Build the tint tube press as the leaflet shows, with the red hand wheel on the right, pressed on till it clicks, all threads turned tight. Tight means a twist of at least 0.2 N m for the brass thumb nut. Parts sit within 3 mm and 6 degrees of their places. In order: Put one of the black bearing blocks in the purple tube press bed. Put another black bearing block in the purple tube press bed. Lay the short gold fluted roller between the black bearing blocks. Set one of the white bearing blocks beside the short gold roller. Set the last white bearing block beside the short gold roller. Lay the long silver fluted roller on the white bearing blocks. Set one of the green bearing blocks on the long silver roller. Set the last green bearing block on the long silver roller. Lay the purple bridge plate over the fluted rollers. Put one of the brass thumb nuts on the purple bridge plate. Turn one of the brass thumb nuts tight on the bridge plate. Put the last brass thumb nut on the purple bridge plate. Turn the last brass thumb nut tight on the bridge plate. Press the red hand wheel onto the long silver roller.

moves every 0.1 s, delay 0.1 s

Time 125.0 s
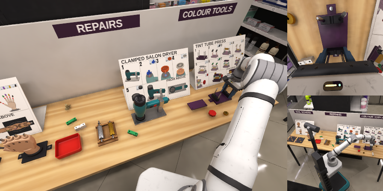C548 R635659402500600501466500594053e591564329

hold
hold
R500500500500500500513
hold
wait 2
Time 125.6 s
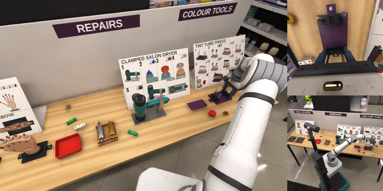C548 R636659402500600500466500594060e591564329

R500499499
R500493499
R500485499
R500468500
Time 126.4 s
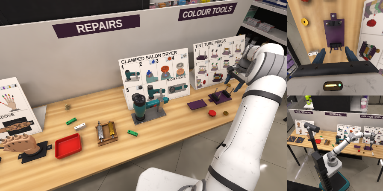C548 R632640400500600501463500593066e588556325

R449488474500487500500
R445499471500486500500
R443501470500485501500
R443501470499485501500
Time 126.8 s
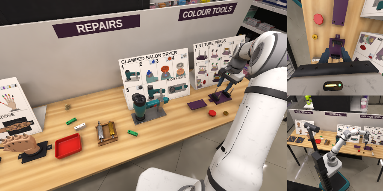C548 R612636390501600501446499584039e576539315

R444501471499485500500
R443501471499485500500
R443501471500486501500
R443501472500486501500
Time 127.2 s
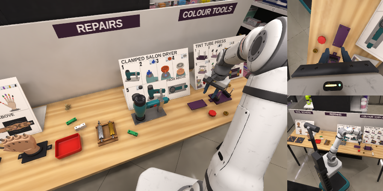C548 R591636379501600501432500573039e564528305

R443501473499486501500
R442501474499486500500
R442501475500486500500
R441502476500485501500
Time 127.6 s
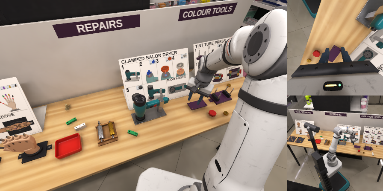C548 R565637366501600501417500556039e554521296

R441502477499485501500
R440502479499485501500
R440501480500485501500
R439501481500485501500
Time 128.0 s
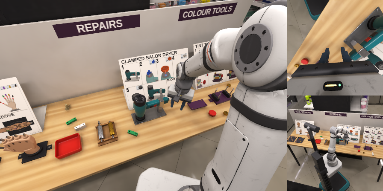C548 R540638357500600500407500536039e545518288

R439501483500485500500
R438502485499485500500
R438501486499485501500
R437501487500485501500
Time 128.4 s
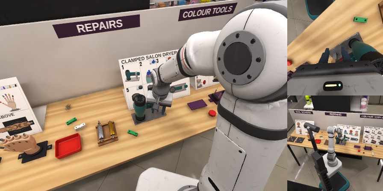C548 R515639350501600500401501516039e537517285

R437502489500485501500
R436502489500485501500
R436502490500485501500
R437502489500485501500
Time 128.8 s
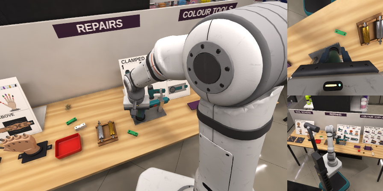C548 R493639345501600501400501497039e528519285

R437502490499485501500
R440507491499486500500
R446514491500487500500
R463518494500491501500
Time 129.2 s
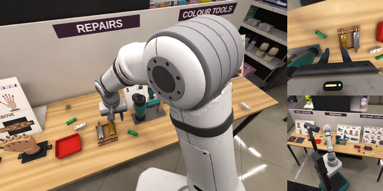C548 R465641340501600500404501474039e515523287

R482519498
R495513501
hold
R499501500
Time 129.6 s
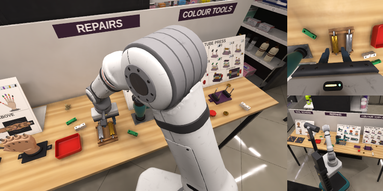C548 R458648338500600500405500468039e508527290

R500500500
hold
hold
R501505499500499500500
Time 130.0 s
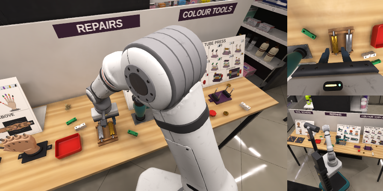C548 R458648338500600500405500468039e508527291

R501512497
R501520497500498500500
R501523497
R501521498
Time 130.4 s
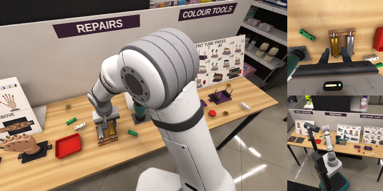C548 R458653338500600500406500466039e506528292

R500516499
R500509500
hold
hold
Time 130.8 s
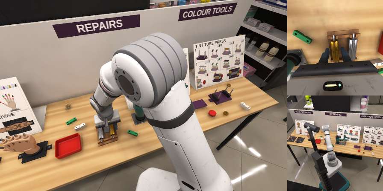C548 R458659337500600500406500466039e503531295

hold
R500500500500500499472
hold
hold
hold
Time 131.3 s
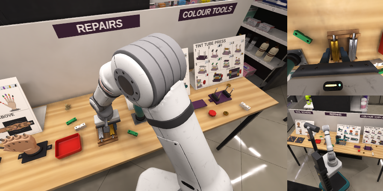C548 R458659337501600500406501466029e503532295

hold
hold
R500495500
R500487500
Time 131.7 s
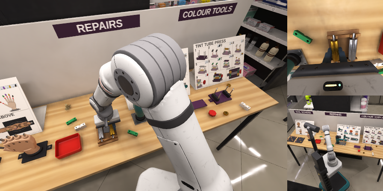C548 R458659337501600500406501466022e503532295

R509479500500502501500
R525474500500506501500
R543476500500510500500
R555484500500513500500
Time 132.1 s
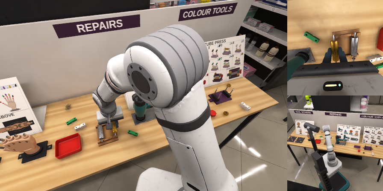C548 R465651337499600500404500471022e508527291

R562491500500515500500
R565494500500516499500
R565494500500516499500
R564494501500516499500
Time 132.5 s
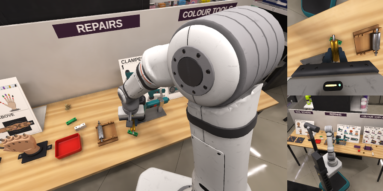C548 R490647338499600500400499492022e523520286

R564494503500517499500
R564494505500517499500
R564494508500517499500
R564493512500517499500
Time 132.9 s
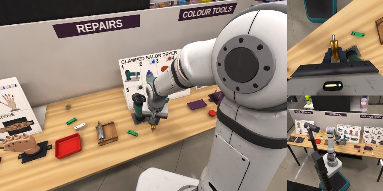C548 R513645339499600500401499513022e535516282

R563494515500517499500
R562494518500517499500
R561495521500516499500
R560494525500516499500
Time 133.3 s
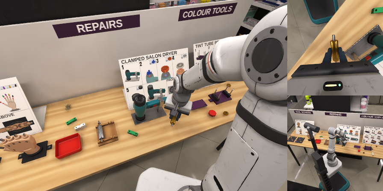C548 R542642345499600500408499539022e544516281

R559494528500516499500
R558495530500515499500
R557495532500515499500
R556495534500515499500
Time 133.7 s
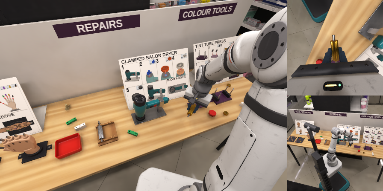C548 R565640357499600500419499558022e552518288

R555495536500515499500
R554496538500515499500
R553496539500515499500
R553495539500515499500
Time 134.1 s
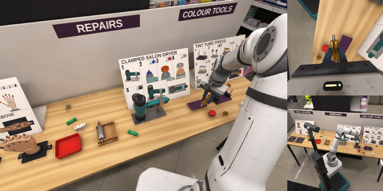C548 R588638371500600500433500574022e561524299

R553495538501515499500
R553496538501515500500
R552498538501516500500
R552502538500517499500
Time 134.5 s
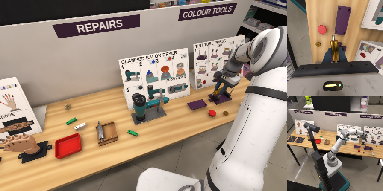C548 R607636385500600500448500585022e572534311

R543516531500514499500
R528536520500508499500
R514543510
R504534504
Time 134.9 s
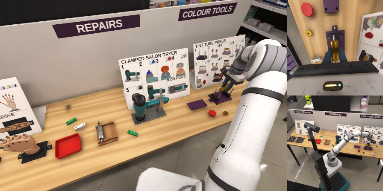C548 R624645398500600499465501594022e583549322

R500519501501500500500
hold
hold
hold
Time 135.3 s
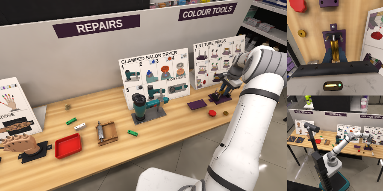C548 R625652398500600500466500594022e585554325

R500500500
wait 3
R500500500
R500503500
R500505500
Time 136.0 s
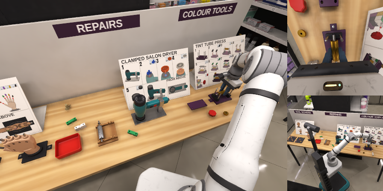C548 R625653398500600500466500594022e585554325

R500505500
R500503500
R500502500
hold
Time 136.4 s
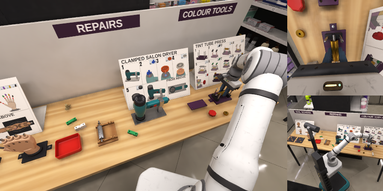C548 R625654399500600500466500594022e585555326

R499501499
R498501499
R499503499
R501504500
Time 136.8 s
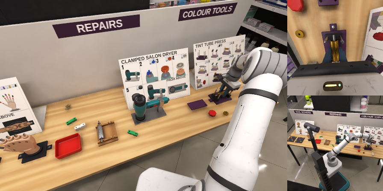C548 R625655398500600500466500594022e585555326

R501505500
R500504500
hold
R500500500
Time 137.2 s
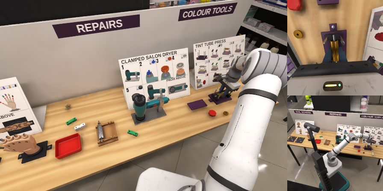C548 R625657398500600500466500594022e586556326

hold
hold
R500500500500500499512
hold
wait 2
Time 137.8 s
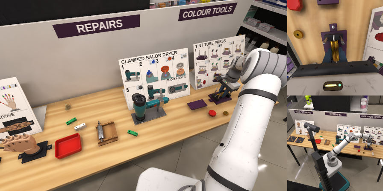C548 R625657399501600500466500594022e586556326

hold
hold
hold
hold
R500498500
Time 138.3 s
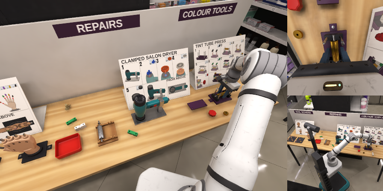C548 R625657399501600500466500594034e586556326

R500492500
R500481500
R500466500
R502455498500500501500
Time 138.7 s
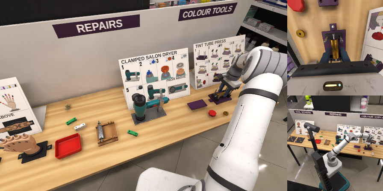C548 R625652399501600500466500594034e585554325

R508450494500499501500
R517459487500498501536
R530484478500495500500
R540509471500493500500
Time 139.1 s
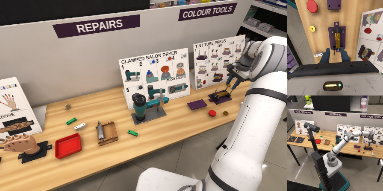C548 R630634395500600500463500593035e584548320

R545522469499492500500
R543524470500493500500
R540524472500493500500
R533523476500494500500
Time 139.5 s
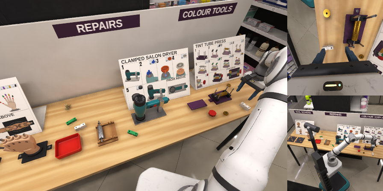C548 R647643383500600500454500589070e593549316

R521520485
R508515493
R502508498
hold
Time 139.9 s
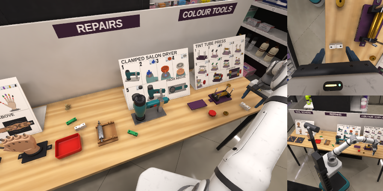C548 R655650377500600500450500587070e599553314

hold
R499499500
hold
hold
R500506501
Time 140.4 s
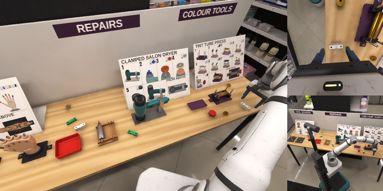C548 R655651377500600500450500587070e599553314

R499513502
R499521503
R499524502
R500522501
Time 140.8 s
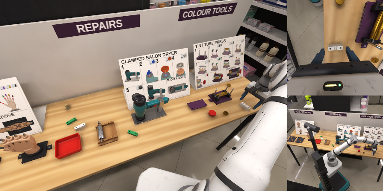C548 R655655378500600500450500587070e600555316

R500516500
R500509500
hold
R500500500500499500500
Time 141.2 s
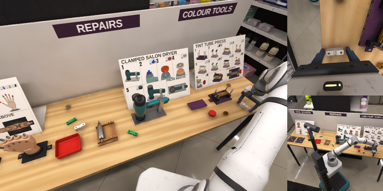C548 R655662378500600500450500587070e602559317

hold
hold
R500499500500500500472
hold
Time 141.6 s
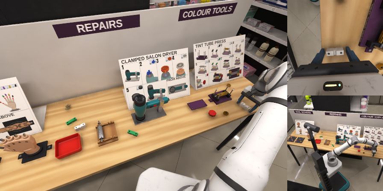C548 R655663378500600500449500586070e602559318

hold
hold
hold
hold
